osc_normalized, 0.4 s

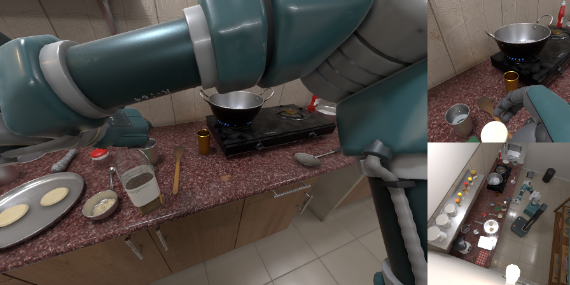R 410 227 1113, 41 51 -76, 77 -64 -1, 57, tips 15 11 124, 24 83 125, 6 83 125, -10 40 67, -22 39 60. Base. Head 2 35. Camera 140 3 1295, 82 3 -58, 4 -100 0

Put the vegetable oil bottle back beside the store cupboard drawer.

[0.000, 0.000, 0.000, 0.000, 0.000, 0.000, 0.10, 0.001, 0.029, 0.000, 0.000, -0.039, 0.000, 0.000, -0.039, 0.000, 0.000, 0.000, 0.000, 0.000, 0.000, 0.000, 0.000, 0.000, 0.000, 0.000, 0.000]
